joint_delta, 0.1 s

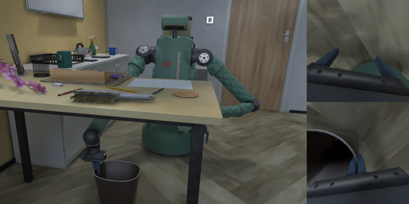R joints 44 21 -30 58 41 -90 13, 945 -306 241, 0 11 -99, -1 -99 -11, 3. L joints 0 51 -43 132 35 -91 57, 390 240 225, 0 0 -100, 0 -100 0, 110. Torso joints 264. Base. Camera 1978 174 958, -95 -16 -27, -18 98 2

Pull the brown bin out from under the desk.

R502505500523497479513497 B500500500
